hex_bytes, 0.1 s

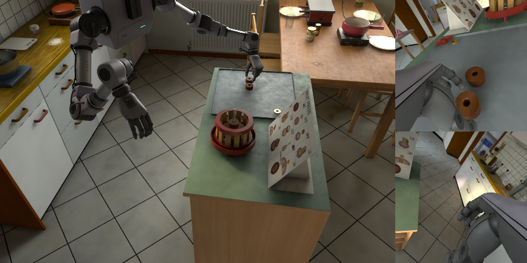R -226 761 861, 0 100 0, 69 0 -73, 60, tips 15 9 125, 24 84 126, 5 84 125, -14 84 121, -36 84 110. L 298 1095 1684, -23 97 -12, -50 -1 87, 40, tips 16 -8 125, 24 -83 126, 5 -44 74, -11 -40 66, -27 -38 59. Base. Camera 1929, -2 67 74, 100 3 0

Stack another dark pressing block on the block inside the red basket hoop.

80080080080080080060D8008008008008008008008008008008008008008008007FF807801800800800A288008008007FE817800800800800800800800800800800800800800
